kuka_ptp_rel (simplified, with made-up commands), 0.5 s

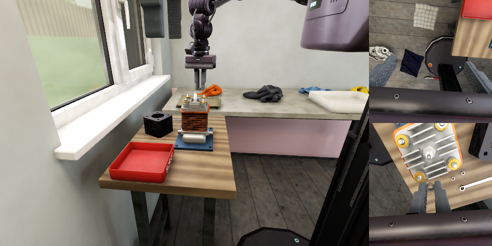R joints 110 55 -123 117 -71 3 -104, 415 -244 214, 0 0 -100, 96 -28 0, 12. L joints 143 45 -128 115 -78 33 151, 433 227 400, 0 0 -100, 0 -100 0, 110. Torso joints 838. Base. Camera 369 512 383, 14 -91 -40, -99 -14 -2

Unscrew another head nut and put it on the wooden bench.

R: PTP_REL {A1 -5.88, A2 -1.14, A3 1.92, A4 -12.15, A5 1.49, A6 0.13, A7 44.22}
R: GRIP(0.0)
L: PTP_REL {A1 0.17, A2 0.07, A3 0.05, A4 0.08, A5 -0.12, A6 0.10, A7 -0.01}
SET_torso({t1 -0.8})
